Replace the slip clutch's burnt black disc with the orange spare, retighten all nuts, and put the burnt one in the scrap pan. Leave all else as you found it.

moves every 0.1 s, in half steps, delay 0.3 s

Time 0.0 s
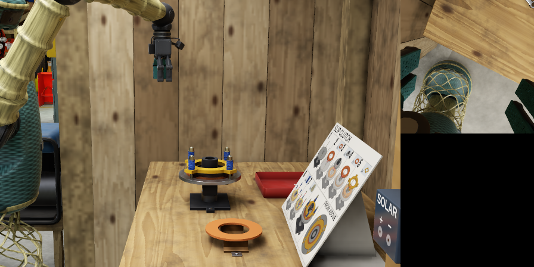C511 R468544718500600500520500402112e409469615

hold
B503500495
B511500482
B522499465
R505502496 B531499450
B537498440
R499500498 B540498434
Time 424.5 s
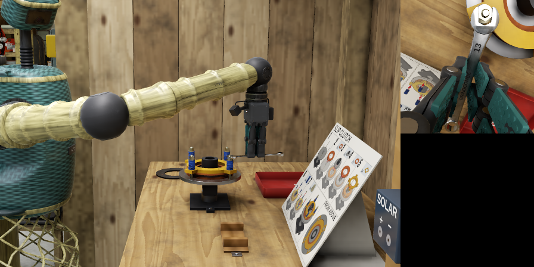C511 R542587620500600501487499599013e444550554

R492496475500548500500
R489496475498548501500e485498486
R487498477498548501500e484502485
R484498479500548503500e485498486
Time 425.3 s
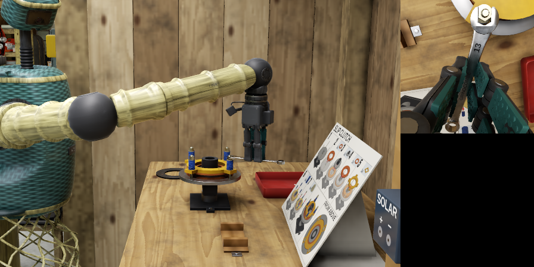C511 R540587608501600500551499586013e438550548

R472496487501550502500e478500482
R471496488500550503500e480502483
R471496491500550503500e480502483
R468496494500552503500
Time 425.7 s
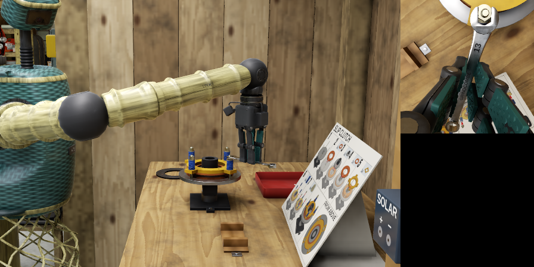C511 R537587603501600500576499565014e433549544

R468496497500552503500
R467498499501550502500
R467498502501550502500e478500484
R466496504501552502500e484502488
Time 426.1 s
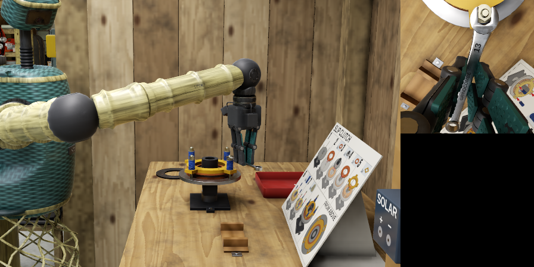C511 R531587599501600500593499536014e428549540

R464496508501552502500e480500486
R465496512503552503500e482496489
R465496515503552503500e484494490
R466496516503552503500e488498492
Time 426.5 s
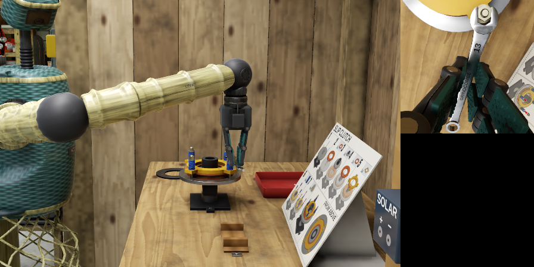C511 R525587598501600500600499504014e423549537

R468498521503554503500
R469498522503554503500
R470498526503554503500
R473498527504550502500e495500497
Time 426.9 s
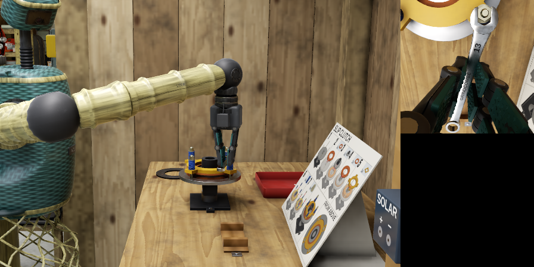C511 R519587598501600499596498471014e419548534

R482498522504534502500
R490498516504518502500
hold
R496496514
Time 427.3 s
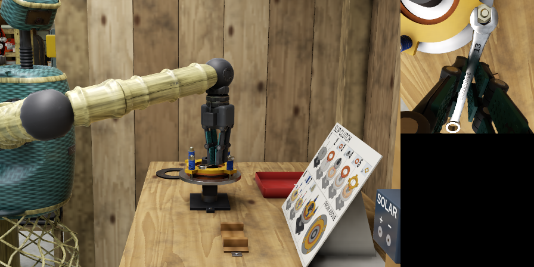C511 R513587601501600498581498441014e416547532

R496496514504512502500
R492496518504520502500
R487496522503528500500
R489496521503524500500
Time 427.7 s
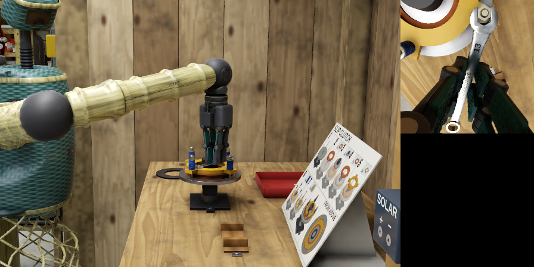C511 R513587601501600499579499438014e416547532

hold
hold
R493496519504520502500
R489496523504530502500
